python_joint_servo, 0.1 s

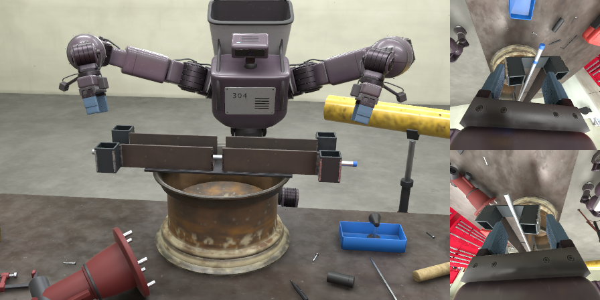R joints 127 101 -97 90 -64 80 -73, 653 -486 1181, 27 21 -94, -96 9 -25, 71. L joints 127 81 -94 86 -62 75 -67, 732 315 1182, 23 -27 -93, 96 -8 26, 70. Torso joints 162. Camera 2212 -42 1658, -93 -3 -36, -3 100 0
right.servo_j([2.224, 1.770, -1.689, 1.563, -1.114, 1.393, -1.266])
right.gripper.move(0.071)
left.servo_j([2.210, 1.420, -1.640, 1.504, -1.079, 1.301, -1.175])
left.gripper.move(0.070)
torso.move(0.162)

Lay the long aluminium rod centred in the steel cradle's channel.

finish()
